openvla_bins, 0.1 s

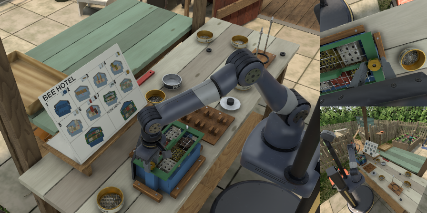R -30 206 1258, -1 73 68, -57 56 -60, 37. Base. Camera 1139, 0 -74 -67

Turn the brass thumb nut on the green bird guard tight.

129 128 128 128 99 101 87 128 128 128
